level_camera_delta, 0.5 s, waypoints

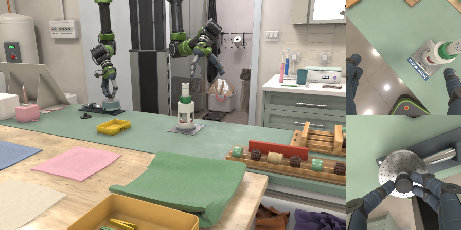R -344 363 1640, -1 100 1, -75 -1 66, 23, tips 0 -21 145, 12 19 146, -12 20 146. L 156 226 1441, 15 87 -47, -95 0 -30, 126, tips 0 75 145, 12 -74 147, -12 -74 147. Base. Camera 465, -1 28 96, 100 2 0

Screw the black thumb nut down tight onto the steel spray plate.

R501499499500393499482t500507498i500494499m500495499 L500500499 B500500500
